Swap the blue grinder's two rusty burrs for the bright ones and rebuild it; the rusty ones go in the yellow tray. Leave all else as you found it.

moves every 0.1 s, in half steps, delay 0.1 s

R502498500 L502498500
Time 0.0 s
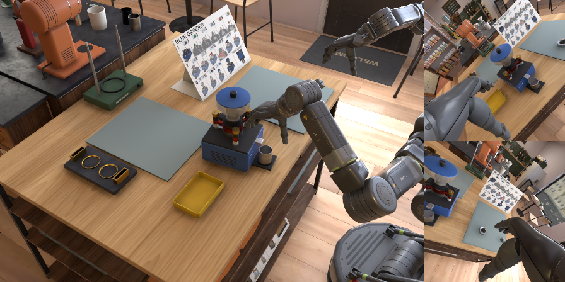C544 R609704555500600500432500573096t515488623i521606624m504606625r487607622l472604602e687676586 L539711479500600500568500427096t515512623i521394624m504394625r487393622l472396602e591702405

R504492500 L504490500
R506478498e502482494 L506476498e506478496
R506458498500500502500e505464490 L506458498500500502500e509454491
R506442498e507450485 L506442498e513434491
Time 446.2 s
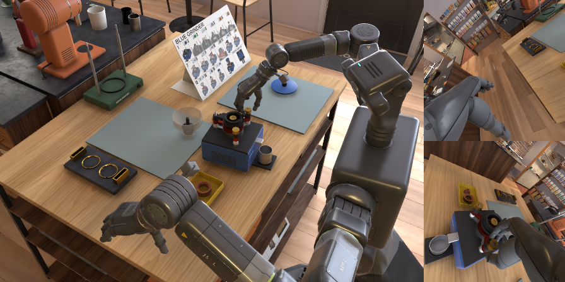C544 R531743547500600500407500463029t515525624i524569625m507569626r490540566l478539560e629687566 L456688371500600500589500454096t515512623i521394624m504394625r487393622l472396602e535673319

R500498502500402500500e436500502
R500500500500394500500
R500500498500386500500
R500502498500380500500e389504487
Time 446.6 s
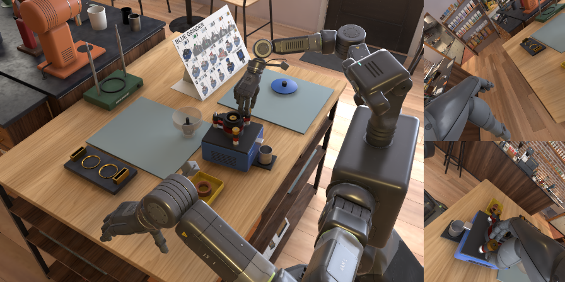C544 R531743548500600500450501413029t515525624i524569625m507569626r490540566l478539560e618688567 L456688371500600500589500454096t515512623i521394624m504394625r487393622l472396602e535672319

R500498500498378500500
R500498502500380500500e388496471
R500498502500380500500
R502500502502378500500e407492464
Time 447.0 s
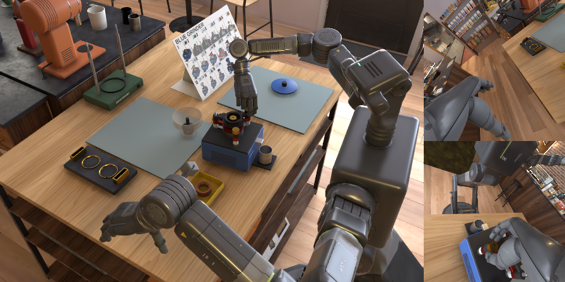C544 R531743547499600499539500408029t515524624i524569625m507569626r490540566l478539560e593689562 L456688371500600500589500454096t515512623i521394624m504394625r487393622l472396602e535673319

R502500500502378500500
R502498502504388500500e442474466
R502498502504428498500
R502496504502470498500
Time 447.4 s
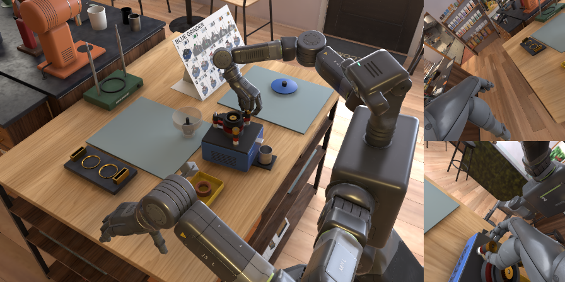C544 R531743547500600499588500453029t515524624i524569625m507569626r490540566l478539560e583687557 L456688371500600500589500454096t515512623i521394624m504394625r487393622l472396602e535672319

hold
hold
hold
hold
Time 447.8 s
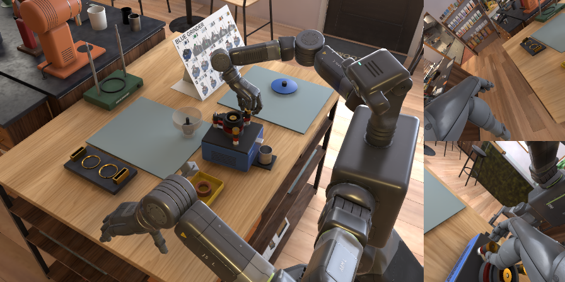C544 R531743548501600499591499458029t515524624i524569625m507569626r490540566l478539560e581686556 L456688371500600500589500454096t515512623i521394624m504394625r487393622l472396602e535672319

Rt500504500i500498500m500496500
R502500500502502502500t500509500i500492500m500494500
Rt500505500i500489500m500494500
R504500502500510500500t500499499i500496500m500494499e502494500
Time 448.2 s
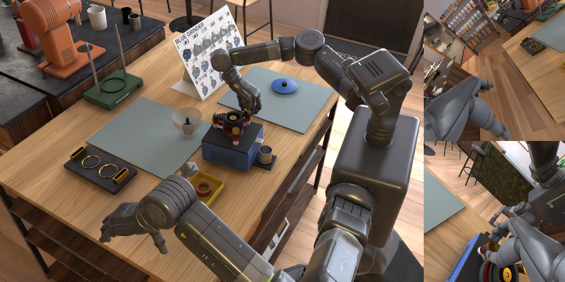C544 R530743547500600500590500457021t515528625i524564625m507564626r490540566l478539560e581686556 L456688371500600500589500454096t515512623i521394624m504394625r487393622l472396602e535672319

R504500502498548500500t500502499i500498500m500497499e517498509
R504500502500590500500t500510498i499499499r500500499l501500499
R504498504500614500500t501517496i499495498m499495498r500500497l501500497e562508532
R504500502500620500500t503521495i499493498m499493497
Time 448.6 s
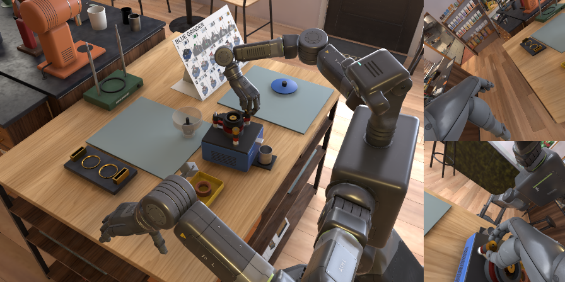C544 R530744547500600501559500419017t513529624i524561625m507562625r490540565l479539558e587686559 L456688371500600500589500454096t515512623i521394624m504394625r487393622l472396602e535672319

R504498502500622500500t504519495i499493498r500500497l501500497e599502536
R504498500500622502500m500492497r500500497
R506498500498624502500i498492497l501501498e614496526
R506498502498622502500t504517495m500491496r500500497l500500498
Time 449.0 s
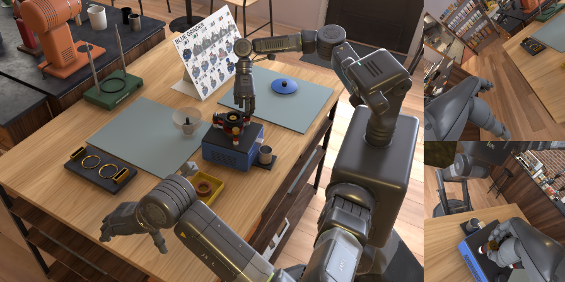C544 R530744547501600501481501402016t513531624i524561625m506563625r490540561l479539555e607686565 L456688371500600500589500454096t515512623i521394624m504394625r487393622l472396602e535672319

R504498502498618502500
R504498502500612502500t505516495r500501497l500500498e592490502
R504498502500600502500
R504498500500590502500
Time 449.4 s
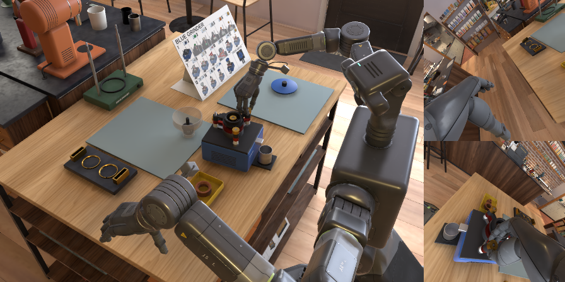C544 R530744547501600500423501436016t514532624i524562625m506563625r490540558l479540553e621686567 L456688371500600500589500454096t515512623i521394624m504394625r487393622l472396602e535673319

R504498500500582502500i498490497r500501498l500501499
R504498500500578500500e530508500
R504500500500578500500e516520503
R504500500500580500500r500502499l500501499e500524504
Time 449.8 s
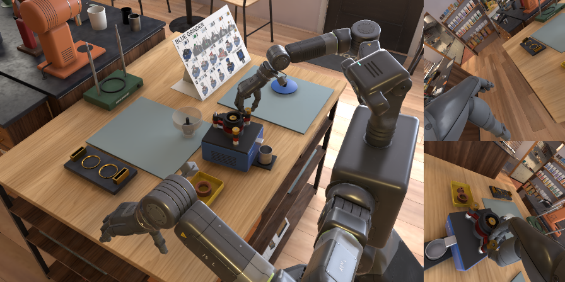C544 R530744547500600500400500492016t515532624i524562625m507563625r490542556l478541552e630685566 L456688371500600500589500454096t515512623i521394624m504394625r487393622l472396602e535672319

R504500502502584500500e490524507
R504498502502590500500e466522506
R504498502502596500500
R504500502500608500500
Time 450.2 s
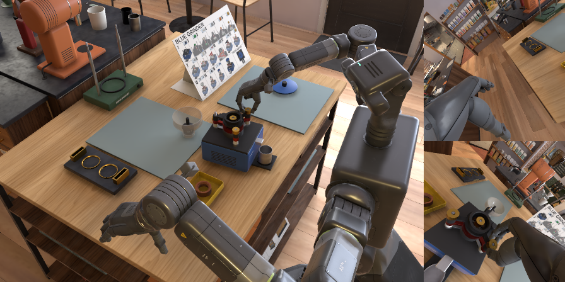C544 R530744547500600500409500542016t517532624i524563626m507563625r490543556l478541551e628689567 L456688371500600500589500454096t515512623i521394624m504394625r487393622l472396602e535673319

R504498502500618500500
R504498500502622498500t500514495i498488496e378464480
R504498502502622498500e380464472
R504498502502622498500e385466464
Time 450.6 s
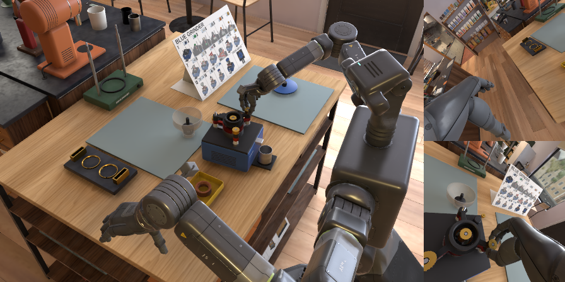C544 R530744547500600499466501594016t518532624i524563625m507562625r490543556l478541551e610685566 L456688371500600500589500454096t515512623i521394624m504394625r487393622l472396602e535672319

R504498500502620498500e397456455
R506498500502620498500e410444448
R506498502500622500500e422456449
R506498502500622500500t498516495i498491497m499494498e439474458
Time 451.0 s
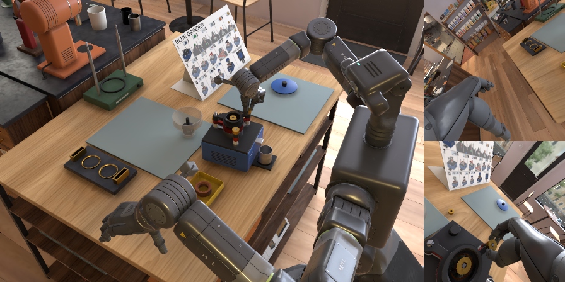C544 R530744547500600500546500589016t517530624i524561625m507561625r490543556l478541551e589676557 L456688371500600500589500454096t515512623i521394624m504394625r487393622l472396602e535672319

R506498502500612500500e450486465
R504498502500570498500
R506498500500528500500
R506498500
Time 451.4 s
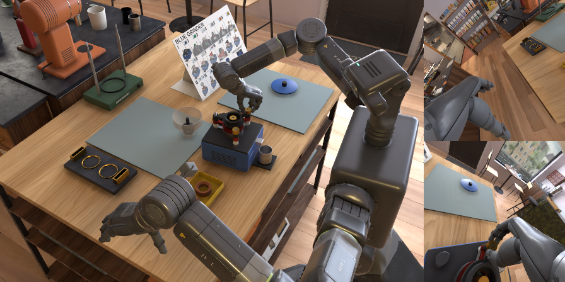C544 R530744547500600500590499544016t515530624i524561625m506561625r490543556l478541551e579673550 L456688371500600500589500454096t515512623i521394624m504394625r487393622l472396602e535673319

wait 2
Rt500508498i499496499m500498499
R506498500498496500500t500499500i500501500m500501500
R506498500498468500500
R504498502498424500500t500499500i500502500m500502500e525484508
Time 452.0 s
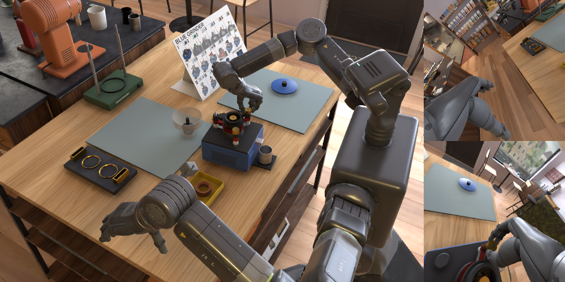C544 R530744547500600500590500544018t516528625i524561625m506561625r490543556l478541551e579672550 L456688371500600500589500454096t515512623i521394624m504394625r487393622l472396602e535673319

R502498502500390500500t499499500i500502500m500503500
R502500502500376502500t499498500i500503500m500504500e560478522
R502500500500376502500t499497499i500505500m500506500r500499502l500499501
R502500500498378500500t499499499r500498506l501498505
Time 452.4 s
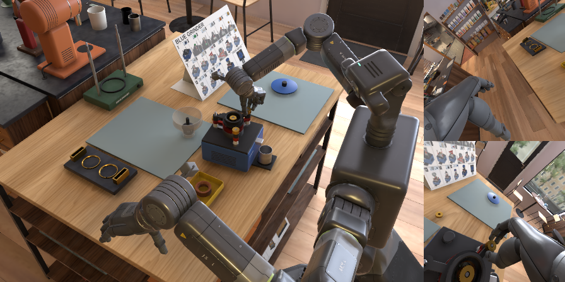C544 R531744548500600500547500588023t516526625i524564625m506564625r490543556l478541551e587669553 L456688371500600500589500454096t515512623i521394624m504394625r487393622l472396602e535672319

R502498500500378500500i500503500r500498504l500499504e601528547
R502498500500378502500t500501500r500497504l500499503e616552550
R502498500500378502500m501500500r500498504l500500502
R500498502500378502500
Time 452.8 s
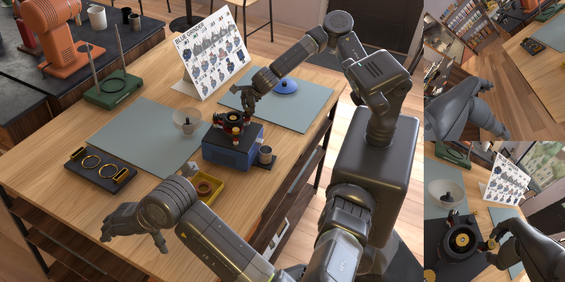C544 R531744547501600500467500594029t515524624i524568625m506569625r490540561l478540555e605673561 L456688371500600500589500454096t515512623i521394624m504394625r487393622l472396602e535672319

R500498502500384502500l501500502
R500498502498394502500r500501501
R500498502498404502500r500501501l500500502
R500498502498410502500r500501501l500500502
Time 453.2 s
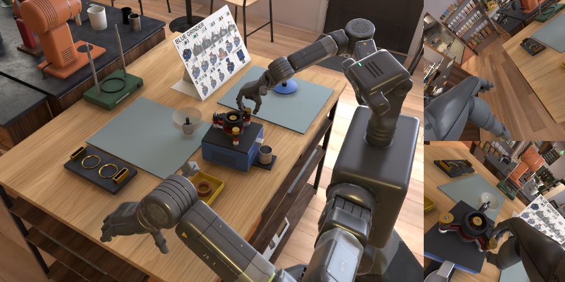C544 R531744547501600500410501543029t515525624i524569625m507569625r490539564l479539557e626683566 L457688371500600500589500454096t515512623i521394624m504394625r487393622l472396602e535673319

R498498502498414502500i499500500r500500501
R498498502498416502500
R498498502500414502500e486522505
R500500502500412502500
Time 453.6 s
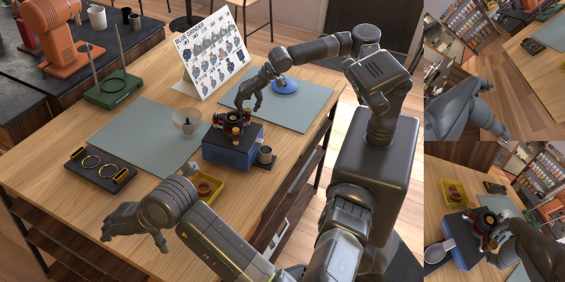C544 R531744547501600500401501485029t515525624i523569625m507569625r491540566l479539559e630688566 L457688371500600500589500454096t515512623i521394624m504394625r487393622l472396602e535673319

R500500502500406500500
R500498502500394500500
R500500498500386500500
R500500498498382500500e397502493
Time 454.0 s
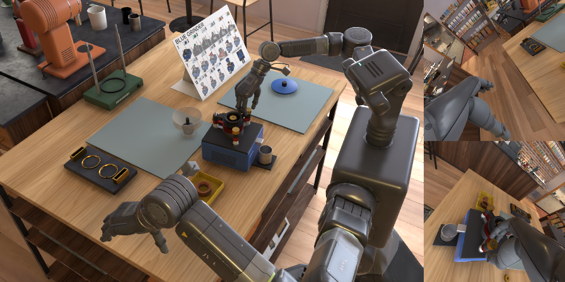C544 R531743548500600501430501429028t515525624i523569625m506568625r491540566l479539559e622691567 L457688371500600500589500454096t515512623i521394624m504394625r487393622l472396602e535673319

R500500498500380498500m500501500
R500498500500378500500e386496478
R500500500502376500500
R502498502502376500500e395492465
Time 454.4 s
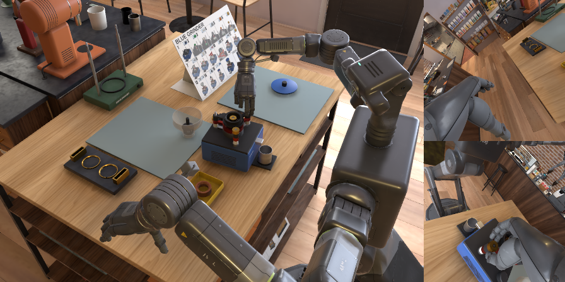C544 R531744547499600500503500400029t515525624i523569625m507569625r491540566l479539559e602692565 L456688371500600500589500454096t515512623i521394624m504394625r487393622l472396602e535673319

R502500500502378498500
R502498500502380498500e425470461 Le500498500
R502502502502396498500e445458464
R502496504504438500500
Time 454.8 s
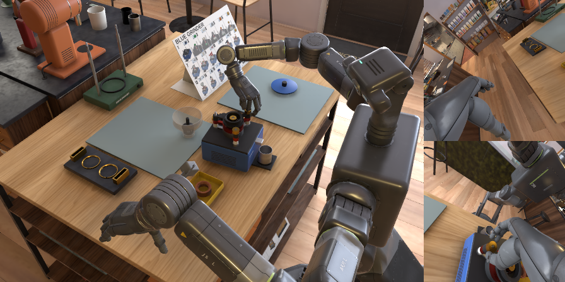C544 R531744547499600499576499435029t515525624i523569625m507569625r491540566l479539559e584690558 L456688371500600500589500454096t515512623i521394624m504394625r487393622l472396602e535672318

R504496504504476500500
R504498504
hold
hold
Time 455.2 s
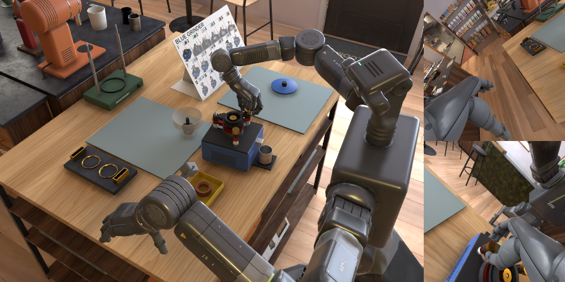C544 R531744547500600500591500458029t515525624i523569625m507569625r491540566l479539559e581685556 L456688371500600500589500454096t515512623i521394624m504394625r487393622l472396602e535672319

hold
R502498500500502500500t500504500i501496500m500496500
Rt500509500i501491500m500491500
R502500502500504500500t500502500i500500499m499500500
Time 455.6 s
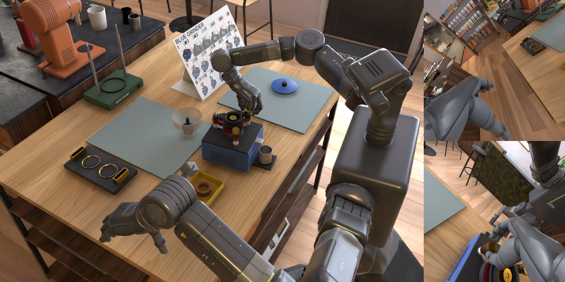C544 R531743547500600500591500458026t515526624i524567625m507567625r491540566l479539559e581685556 L456688371500600500589500454096t515512623i521394624m504394625r487393622l472396602e535672319

R502500502500510500500t500506498i499501499m500501499r499501499l500500499
R504500502500546500500t501512496i499499499m500499498r500500497l500500497e519500509
R504500502500586500500t501515496i499495499m500495498r500500497l501500497
R506498502500612500500r500500497e564508532
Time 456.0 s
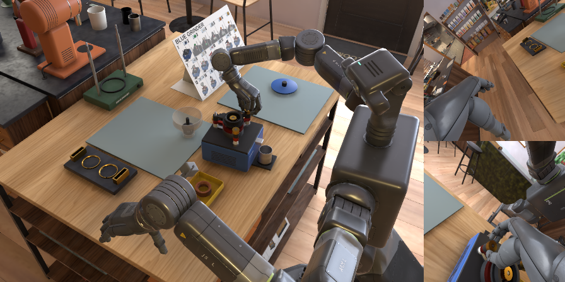C544 R530744547500600501585500448021t515528624i523565624m506565624r490540564l478540558e582686556 L456688371500600500589500454096t515512623i521394624m504394625r487393622l472396602e535672319

R508498501498618500500t503515496i500495499m500496499r500500497l501501498e580502535
R508498499498618502500m500495499r500500497l500500498e595500536
R508498499498620500500r500500497l500500498e606502533
R506498500500620500500i499495499r500500497l500500498e612498527
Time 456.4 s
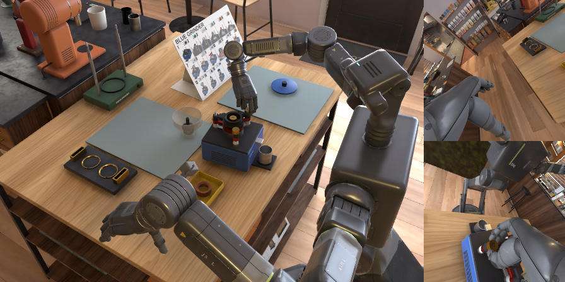C544 R530744548500600501525501403017t513531623i523563624m506563624r490540561l479540555e595686562 L456688371500600500589500454096t515512623i521394624m504394625r487393622l472396602e535673319

R506498500500620500500l500501498
R506498500500618502500r500501498l500501498e607494511
R506498500498618502500
R506498500498608502500
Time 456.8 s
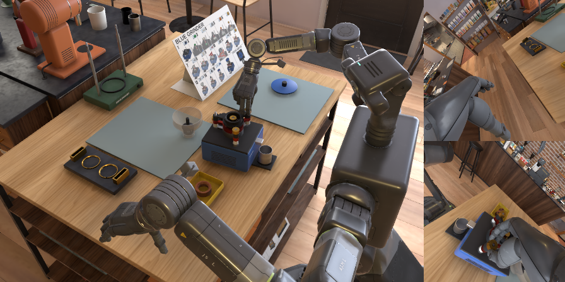C544 R530744548501600501447501415017t513531623i523563625m506563624r490540558l479541552e616686566 L456688371500600500589500454096t515512623i521394624m504394625r487393622l472396602e535672319

R504498500498594502500t505513496i499493498m499493497r499501499l500501499
R504498498500586502500e544482493
R504498498500580500500e528484494
R504498498500578500500r500502499e518500499
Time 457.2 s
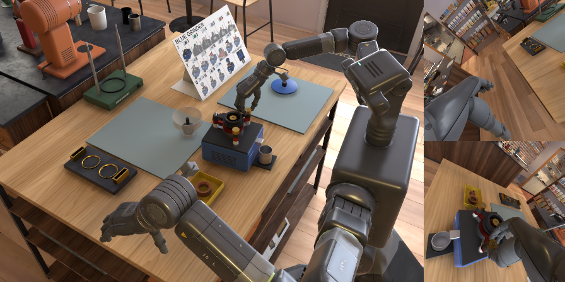C544 R531744548500600500404500473017t514532623i523564625m506564624r490541556l478542551e630683566 L456688371500600500589500454096t515512623i521394624m504394625r487393622l472396602e535672319

R504500500500578500500e504520504
R504500500502584500500e488526507
R502498500502588500500t502512497e470522508
R502498500502598500500
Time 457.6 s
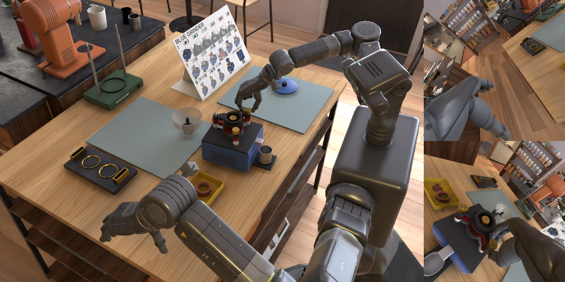C544 R531744547500600500402501519016t515533623i524565625m506564624r490543556l478542551e630686566 L456688371500600500589500454096t515512623i521394624m504394625r487393622l472396602e535672319

R502500500500608500500
R502500502500616500500e397466489
R502498502502618500500
R502498502502618498500e384460472
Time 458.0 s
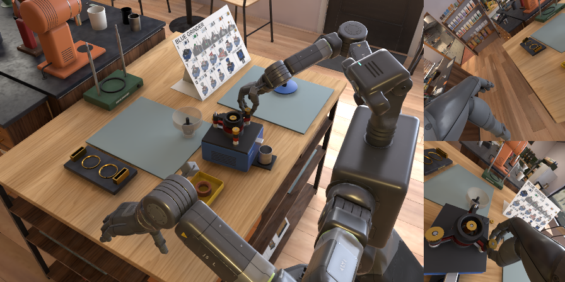C544 R531744547500600499446501584016t516532624i524565625m506562624r490543556l478542551e610682565 L456688371500600500589500454096t515512623i521394624m504394625r487393622l472396602e535672319

R502500502502618498500t499507497i499494498m500498499
R502498504502618500500t499507498e399478463
R504500504500618500500t499509497e413478460
R504498504500618500500t500511497m500497500e427464455
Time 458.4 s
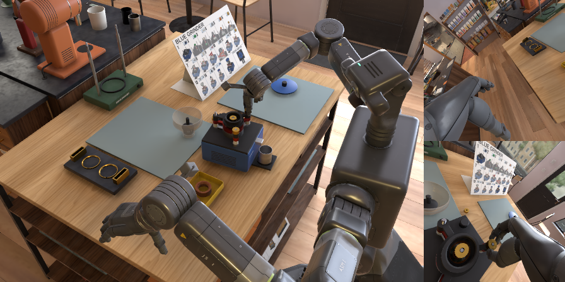C544 R530744547500600500513500599017t515531624i524563625m506562623r490543556l478542551e594679560 L456688371500600500589500454096t515512623i521394624m504394625r487393622l472396602e535672319

R504498502500618498500t502514496i499494498m500497499e433466452
R504498504500592498500t503515496m500497499e456478467
R504498504500552500500t504516495i499493498m500496498
Ri498492498m500496499
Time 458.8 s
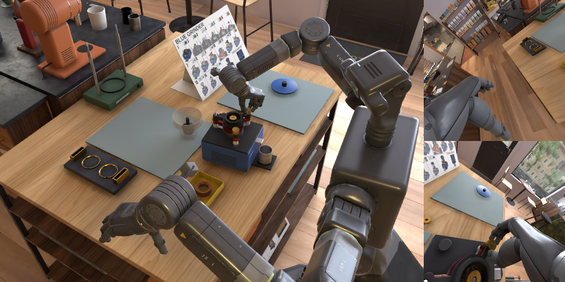C544 R530744547500600500577500563016t512531624i524563624m506561623r490543556l478542551e581673552 L456688371500600500589500454096t515512623i521394624m504394625r487393622l472396602e535672319

Rt506516495
hold
Rt505512497i499495499m500498499
R504498504500498500500t501504499i500498499m500500499
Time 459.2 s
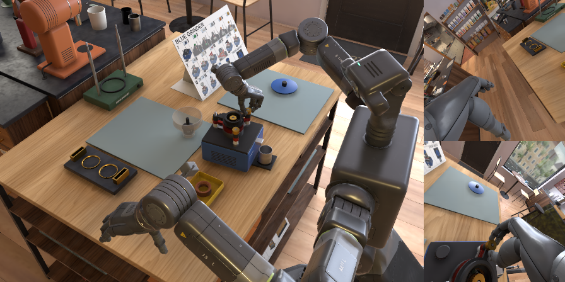C544 R530744547500600500582500557016t512530624i523562624m506560624r490543556l478542551e580673551 L456688371500600500589500454096t515512623i521394624m504394625r487393622l472396602e535672319

Rt499500500i500501500m500501500
Rt499499500m500502500
R504496504t500499500i500502500m500502500
R502482502t500499499i500503500m500503500
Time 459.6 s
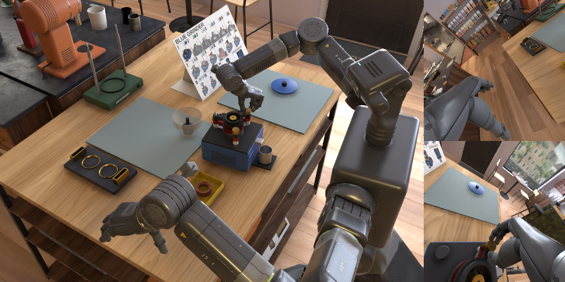C544 R531744547500600500582499557020t511527624i524563625m506562623r490543556l478542551e581673551 L456688371500600500589500454096t515512623i521394624m504394625r487393622l472396602e535672319

R500468504500496500500t500498499m500503500
R493462513500478500500
R482474527500456500500t502498500i500501500m500503501r500498502l500499502
R467506546500440502500t503499501i500502501m500503502r500499504l501498503e510498505
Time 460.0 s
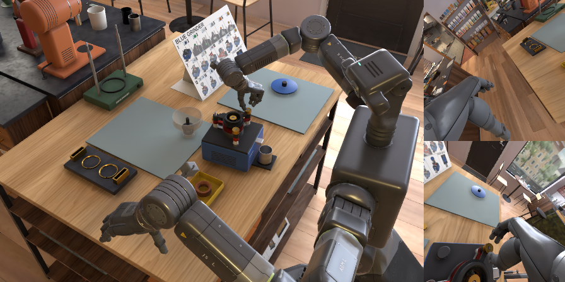C544 R529738550501600500573499568025t511525623i524566625m506565624r490542556l478542551e582670551 L456688371500600500589500454096t515512623i521394624m504394625r487393622l472396602e535672319

R454536563500434502500t503499501i500502501m501503502r500497505l501498506e505516510
R449554574500434500500t502500501m501502501r500499506l500500504e503524512
R447558576500434500500i500501500m500502500r500500504l500500503e503534516
R447560572500434502500t501500500r500501503l500500502e510548523
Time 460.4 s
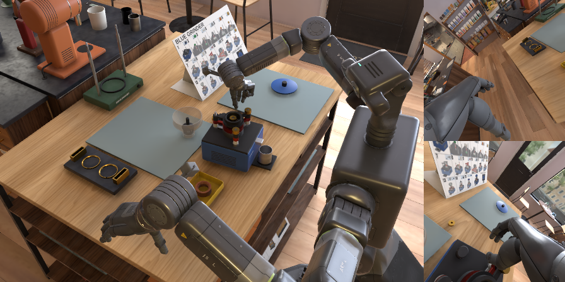C544 R521745561501600500542500591029t514524624i524568626m506568625r490540562l478540557e583673553 L456688371500600500589500454096t515512623i521394624m504394625r487393622l472396602e535672319

R449564570500432502500m500501500r500500502e514558527
R453566569500434502500r500500502l500500501e514552523
R454570567500434502500l500500501e513554521
R456574563500434502500r500500501e515562519
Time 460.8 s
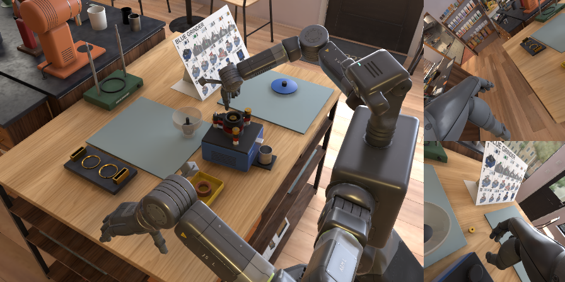C544 R510758574501600500498500600030t515524624i524569625m506569625r490541565l478540558e585682557 L456688371500600500589500454096t515512623i521394624m504394625r487393622l472396602e535672319

R460576557500434502500
R463572553500440504500l501499501
R469562544500448504500
R478550534500460504500
